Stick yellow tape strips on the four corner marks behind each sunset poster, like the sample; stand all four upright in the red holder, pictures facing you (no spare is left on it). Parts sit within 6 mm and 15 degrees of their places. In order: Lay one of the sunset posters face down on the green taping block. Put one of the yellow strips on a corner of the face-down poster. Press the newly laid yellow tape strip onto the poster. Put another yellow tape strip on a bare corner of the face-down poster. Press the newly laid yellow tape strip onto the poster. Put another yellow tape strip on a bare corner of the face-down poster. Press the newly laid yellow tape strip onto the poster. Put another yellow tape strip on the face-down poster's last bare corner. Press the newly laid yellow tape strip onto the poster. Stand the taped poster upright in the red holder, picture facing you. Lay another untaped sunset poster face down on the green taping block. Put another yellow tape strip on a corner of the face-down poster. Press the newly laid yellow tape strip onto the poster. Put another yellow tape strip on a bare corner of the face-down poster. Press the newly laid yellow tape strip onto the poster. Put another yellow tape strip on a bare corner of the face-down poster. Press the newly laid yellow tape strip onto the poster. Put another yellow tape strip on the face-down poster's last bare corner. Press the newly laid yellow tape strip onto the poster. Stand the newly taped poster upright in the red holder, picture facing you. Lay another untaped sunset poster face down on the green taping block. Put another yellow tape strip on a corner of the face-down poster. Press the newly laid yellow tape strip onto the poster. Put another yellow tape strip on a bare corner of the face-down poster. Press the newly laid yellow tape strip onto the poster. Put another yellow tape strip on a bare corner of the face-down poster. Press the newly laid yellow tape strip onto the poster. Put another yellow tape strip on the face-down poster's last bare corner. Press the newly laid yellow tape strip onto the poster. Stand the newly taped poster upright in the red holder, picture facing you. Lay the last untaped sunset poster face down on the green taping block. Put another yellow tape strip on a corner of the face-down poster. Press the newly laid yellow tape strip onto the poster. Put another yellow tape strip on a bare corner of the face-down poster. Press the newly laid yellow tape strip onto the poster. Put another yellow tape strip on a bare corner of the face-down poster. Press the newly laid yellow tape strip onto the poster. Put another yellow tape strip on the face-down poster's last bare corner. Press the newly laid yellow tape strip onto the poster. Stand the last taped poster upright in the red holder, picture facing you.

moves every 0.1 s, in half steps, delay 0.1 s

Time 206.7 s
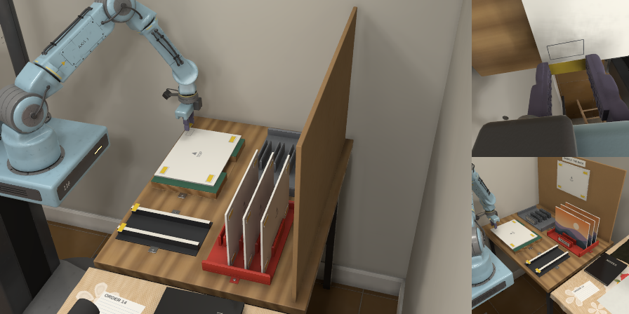C536 R446777678501600500470500405033e400659663

hold
R501512497500502500500
R501524497
R501528497500502500500
R500522500
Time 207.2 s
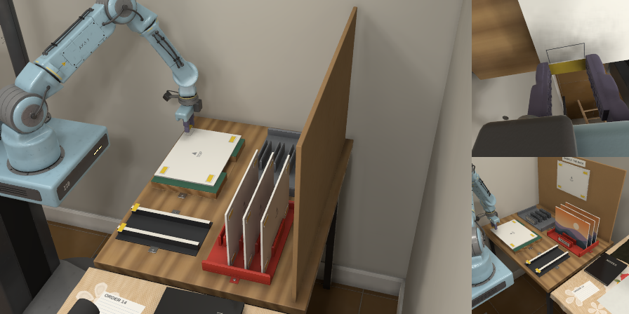C536 R446781677501600500469500405033e402662663

R498512501
R500508500500500500510
R500504500500500500505
R500500500
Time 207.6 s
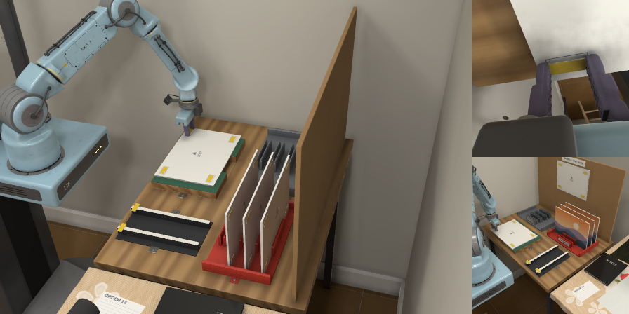C536 R446783678501600500468500405039e403664663

hold
R500500500500500500506
R500494500
R499490498
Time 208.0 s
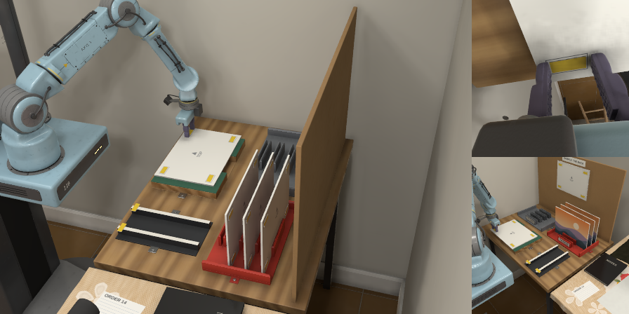C536 R446783678501600500468500405042e402663663

R494492480
R489498464
R492502472
R498508489
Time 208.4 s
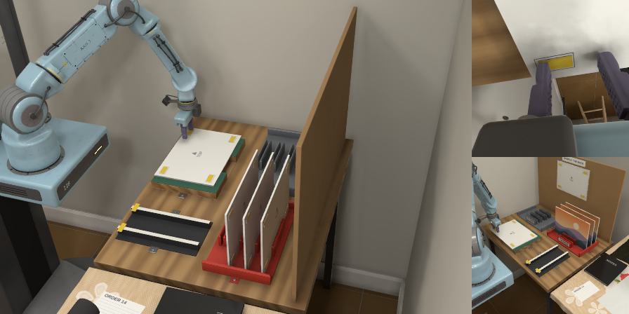C536 R444781673501600500468500405044e404660660

R500516500
R500520500
R500518500
R500518500
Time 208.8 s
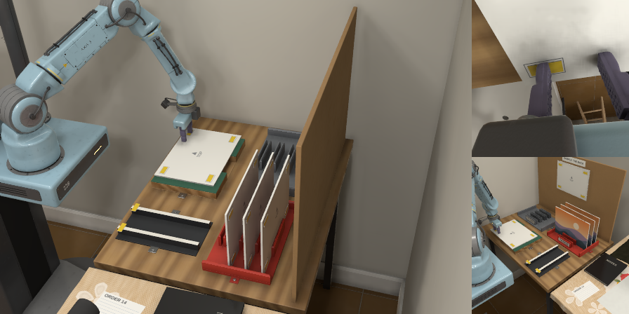C536 R444783672501600500468501405044e404661660

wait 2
R500494500
R500474500
R500472500e480484510
Re478498521
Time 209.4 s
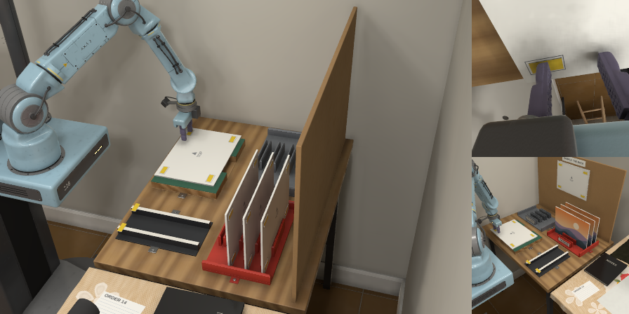C536 R444779672501600500468500405044e402659661

Re480508524
Re482510523
R497494495501498497476e480500520
R491478482500492486500
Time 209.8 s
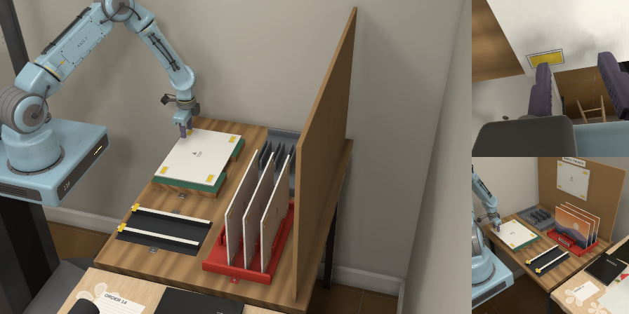C536 R444779672501600500469500405044e397660666

R484466470500486474500
R480470465501486468500
R482480464500486467500
R481482462499484468500
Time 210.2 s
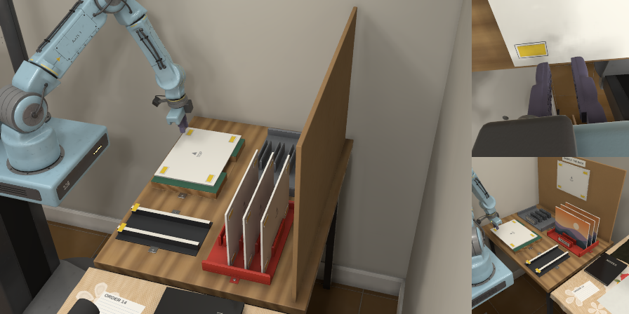C536 R440773666520598502478506403020e397648657

R480482465497484469500e525470439
R481484467494484468500e510482468
R480486468491484468500e497494495
R480490472485484469500e483504522
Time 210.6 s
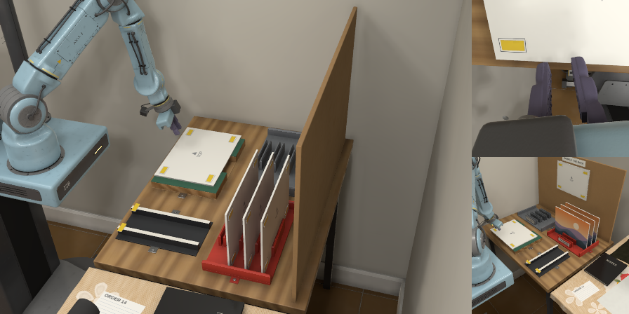C536 R436769658543590503493507400020e400643648

R480496475477484472500e474514545
R482502478473486477500e463522561
R483506480471490480500e455530571
R483508485469492481500e448536575
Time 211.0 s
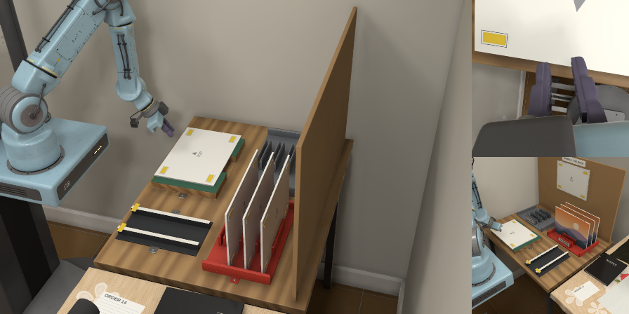C536 R432768652559580494504490401020e392647660

R483508487465492482500e444542576
R484510489465494482500e440548573
R485510488466494484500e438552570
R485508488467494485500
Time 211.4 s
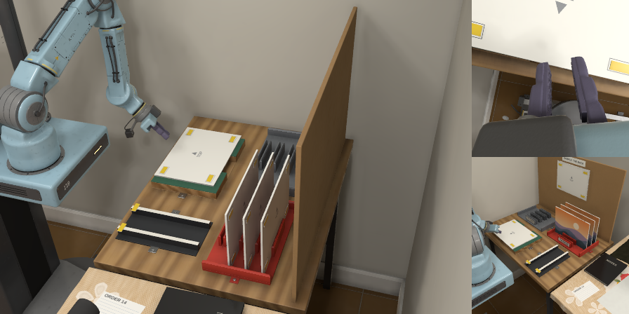C536 R428770649570568479507465407020e380657676

R484508489467494485500
R484510489466492484500
R484508489468492483500
R484508489466492484500
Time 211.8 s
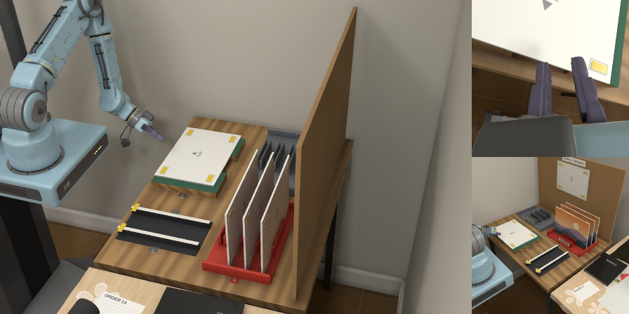C536 R425772647579552468506441419020e366671688

R485510491467492485500
R489514493466492488500
R492514495465492489500
R494518499464490492500
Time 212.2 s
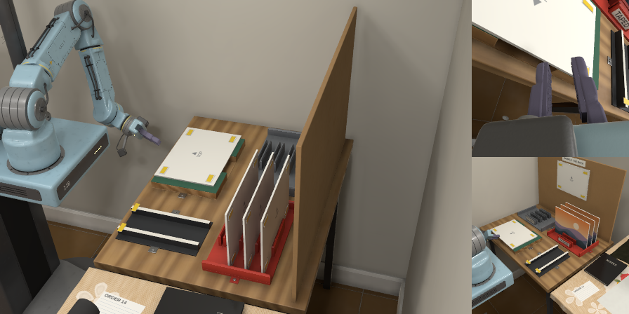C536 R422774645586534462504422437020e355686695

R496520500465490494500
R499520498465490494500e489556509
R500520500465488494500e499554506
R500522500466488495500e498554504
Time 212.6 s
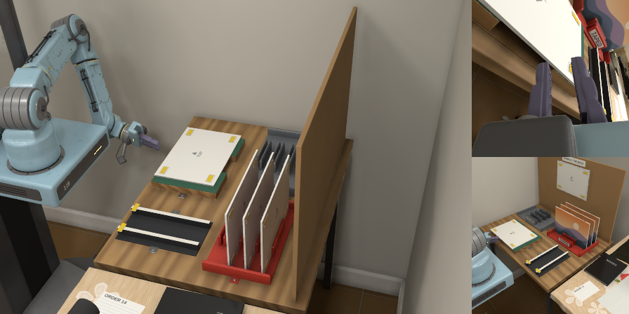C536 R421778645590519462503408461020e351699697

R499522503465490496500e499552503
R499522503464490495500e504552500
R498520501466490495500e499552498
R498516501473490495500e492546498
